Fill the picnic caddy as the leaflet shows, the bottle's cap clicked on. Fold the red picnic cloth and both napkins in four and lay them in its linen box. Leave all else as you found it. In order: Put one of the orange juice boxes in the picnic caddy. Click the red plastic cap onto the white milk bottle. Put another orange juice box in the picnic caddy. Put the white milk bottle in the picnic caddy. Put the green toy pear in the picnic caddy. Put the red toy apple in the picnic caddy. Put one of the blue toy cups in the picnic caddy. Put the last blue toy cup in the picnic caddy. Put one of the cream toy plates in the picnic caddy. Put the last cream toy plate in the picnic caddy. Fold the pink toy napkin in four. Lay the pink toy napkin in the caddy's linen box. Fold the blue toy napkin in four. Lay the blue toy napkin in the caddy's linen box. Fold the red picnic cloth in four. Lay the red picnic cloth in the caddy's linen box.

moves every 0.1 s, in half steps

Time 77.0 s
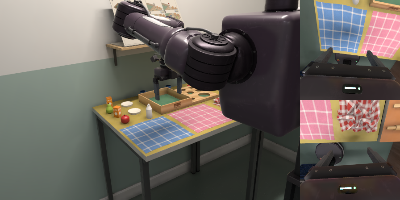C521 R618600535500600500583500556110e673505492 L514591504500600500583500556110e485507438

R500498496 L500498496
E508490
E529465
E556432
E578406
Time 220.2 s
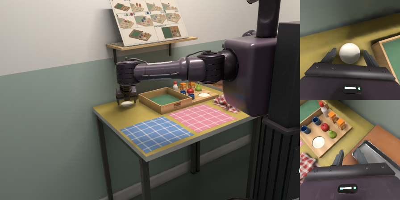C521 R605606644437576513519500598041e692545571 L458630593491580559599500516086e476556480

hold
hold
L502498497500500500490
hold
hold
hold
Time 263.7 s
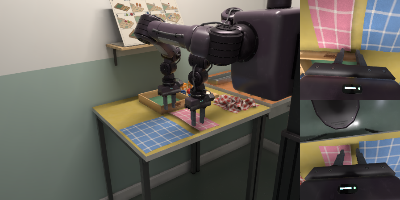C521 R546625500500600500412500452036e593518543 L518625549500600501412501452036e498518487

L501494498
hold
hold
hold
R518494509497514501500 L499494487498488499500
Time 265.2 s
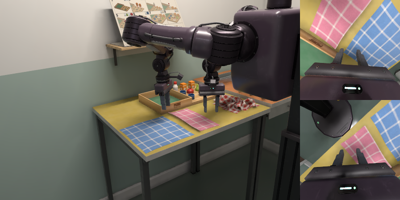C521 R564617516499600491401500512040e617517562 L513617535508600497457500409041e488518473

R498496522496530502500 L520496484499470497500
R490498522499530502500 L525498487499470497500
R489498524499530502500 L525496490499470497500
R490498522496530502500 L525496490501470498500e495504492
R492496523496532502500e516502505 L526498488501470498500e495504492
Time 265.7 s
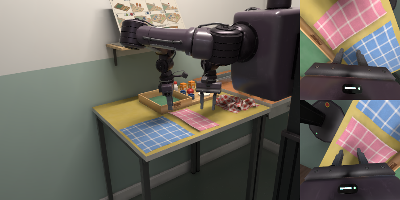C521 R561617522494599489409499541043e623520564 L519616532511599500486501401041e485520469

R492496523499532502500 L526498488499470497500e494506491
R490496522499530502500 L526496488500470496500
R490498522497530501500 L525496487500468496500
R489498524497530501500 L524496489499468497500
R490498522498530503500 L524498489499470497500
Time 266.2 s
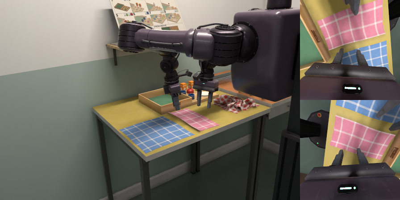C521 R558616528491599489423500563043e627521566 L525616529513599503513501401041e483522466

R492496523498530503500 L526498488499470497500
R492496523499530502500 L526498488499470497500
R489498524499532502500 L524496489499470497500
R489498524498532503500 L524496489501470498500
R490496522496528502500 L524498489501472498500
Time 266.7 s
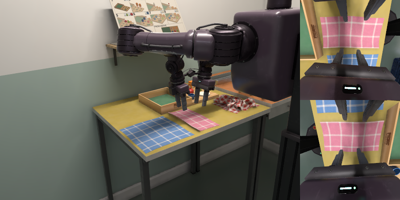C521 R555616536485598491448500585043e630523567 L532616526514599508544501410041e482525464

R497498512497516501500 L516498494501482498500
hold
hold
R501498498
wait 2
R503522499502502501500e494508498 L506518499500502500500
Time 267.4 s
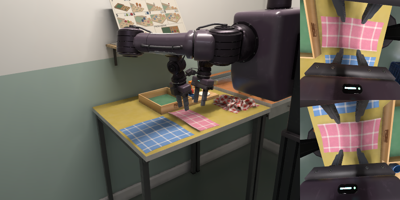C521 R554616537484598491452500587043e631524567 L533616526515599509548501412041e482525463

R506546499e489518498 L509536501e506510516
R506554499501504498500 L511542502498502499500
R506550499 L511542505500502500500
R506542499 L511544502500504500500
R506530499502502501500 L511540502
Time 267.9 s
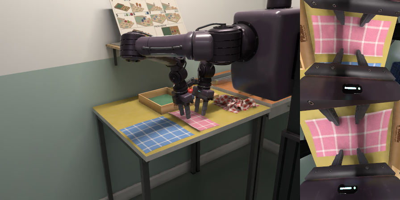C521 R555630537485599492454500589043e629530567 L536628527515599507546499411041e484530467

R502518497 L507528500
R501510498 L503516499
R503504499 L501508498
R503504499 L501504498
L500502500
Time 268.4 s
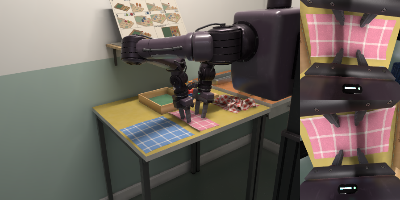C521 R555632537485599493454499589043e628532567 L536632527515599508546500411041e484533468

R501502498 L502502501
R501500498500500500497
R503500499500500500509 L501500498
hold
hold
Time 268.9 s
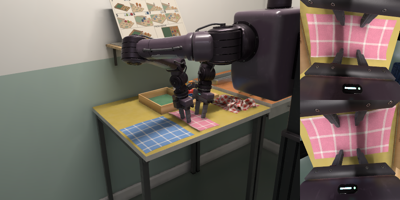C521 R555632537485599493454499589042e628532566 L536632527515599508546500411041e484533469

hold
hold
hold
R501500498500500500496 L501500498500500500497
hold
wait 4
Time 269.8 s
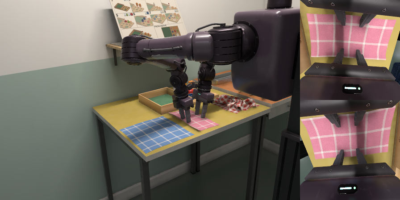C521 R555632537485599493454500589038e628532566 L536632527515599508546500411038e484533469

R501500498500500500496 L501500498500500500496
hold
hold
hold
R503500499500500500496 L503500499500500500496
hold
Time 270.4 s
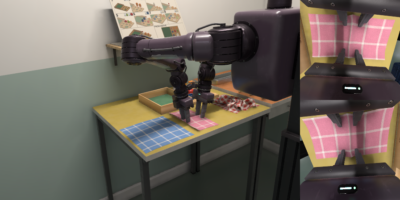C521 R555632537485599492454500589030e628532566 L536632527515598508546500411030e484533468

hold
hold
R501500498500500500496 L501500498500500500496
hold
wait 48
R503500499501500503496 L503500499500500500496
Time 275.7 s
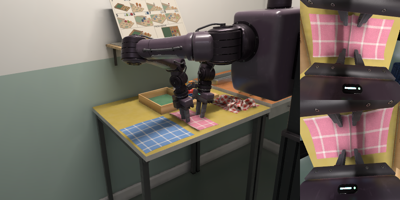C521 R555632537485599492454500589026e628532566 L536632527516598508546500411026e484533468

hold
R503500499500500500500
hold
hold
hold
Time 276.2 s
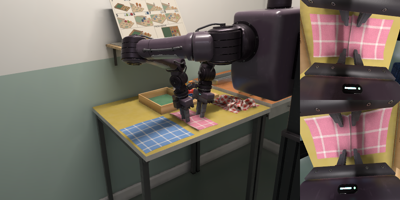C521 R555632537484598492454500589022e629533567 L536632527516598508546500411022e484533469

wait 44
R501500498500500500496 L501502498500500500496
hold
hold
hold
L501502498500500500497
hold
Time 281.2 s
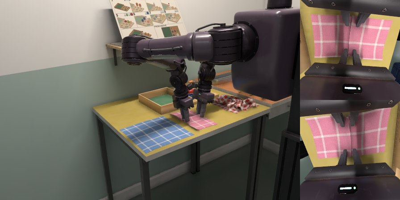C521 R555632537485599492454500589018e628533567 L536632527516598508546499411016e484533468

R500502500500500500496 L501502498500500500497
hold
hold
hold
R503500499500500500494 L501502498500500500495
hold
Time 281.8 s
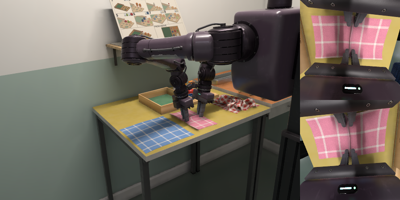C521 R555632537485599492454500589007e628533566 L536632527516598508546499411007e484533468

hold
hold
R501502498502500501495 L501502498500500500495
hold
R503502499500500500500
hold
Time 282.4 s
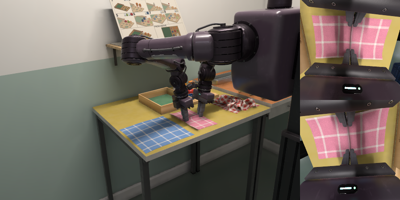C521 R555632537484598493454499589003e628533567 L536632527516598508546500411002e484533468

hold
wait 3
R501490498 L501490498
R501478498 L501478498
R501464498 L501464498
R501456498 L503456499
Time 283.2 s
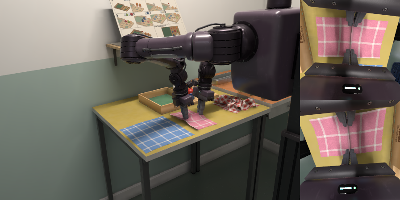C521 R555628537484598492454500589003e629531567 L536628527516598508546499411002e484531467

R503454499 L503454499
R503454499e504470500 L503454499
R501454498 L502456497e501474498
R501454498 L501454498
R501454498 L501454498
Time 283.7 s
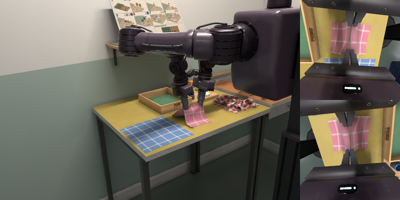C521 R555617537484599493454499589003e631523567 L536617527516598508546499411002e483525465

R503456499 L502456501
R501462503502500501500 L501460503501500503500
R498466503 L498466503503500502500
R497470505503500502500 L498470503505500503500
R497470505506500502500 L497470505
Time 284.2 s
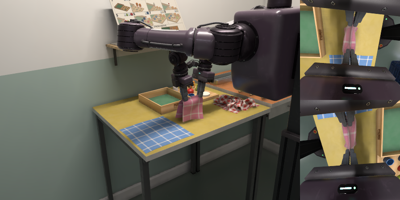C521 R554605538483598494454498589003e633518567 L536605528515598510546502411002e483521464

R498470506506498502500 L497470505503498502500
R497470508505498503500 L497470505505498503500
R493472515507500504500 L496472514508500505500
R490474522511500505500 L490474522510500506500
R488474526513498506500 L488476526511498505500
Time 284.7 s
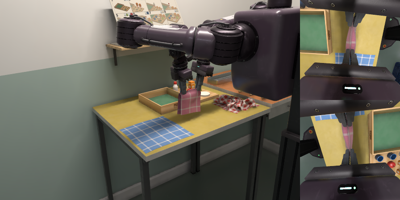C521 R553598541481598500453491588003e633513566 L534598531511598515547508412002e483517463

R488476526512498508500 L488476526513498506500e504484500
R488476526512498508500 L489474524512498508500
R489476524510498506500e500484496 L490476522512498508500
R495484516507500504500e500484496 L493484515
Re498498499
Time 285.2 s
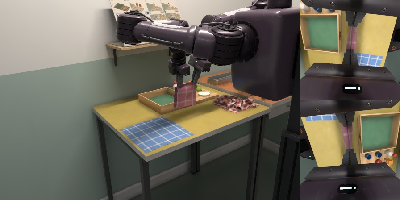C521 R549592548475596510453479586003e634509565 L530592538505596526547520414002e483514462

hold
hold
L504500498
hold
hold
